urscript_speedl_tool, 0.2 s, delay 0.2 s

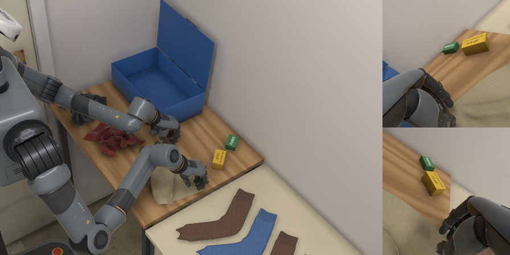R 101 1401 1145, 3 100 0, 93 -3 36, 12, tips 16 34 124, 25 62 126, 6 61 124, -14 59 121. L 14 1400 1336, 2 100 0, -87 2 -48, 11, tips 17 -34 124, 25 -61 125, 6 -61 125, -14 -60 121. Base. Camera 2242, 5 70 71, 100 -7 0

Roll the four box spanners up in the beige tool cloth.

speedl(in_tool([0.003, 0.008, 0.020, 0.05, 0.01, 0.00]), a=5) # right
rq_move(180) # right
set_thumb([0.000, 0.000, 0.000]) # right
set_index([0.000, 0.000, 0.000]) # right
set_middle([0.000, 0.000, 0.000]) # right
set_ring([0.000, 0.000, 0.000]) # right
speedl(in_tool([-0.001, -0.009, 0.017, -0.05, 0.03, -0.02]), a=5) # left
rq_move(182) # left
set_thumb([0.000, 0.000, 0.000]) # left
set_index([0.001, -0.007, 0.002]) # left
set_middle([0.000, 0.000, 0.000]) # left
set_ring([0.003, -0.005, 0.000]) # left
set_base([0.000, 0.000, 0.00])
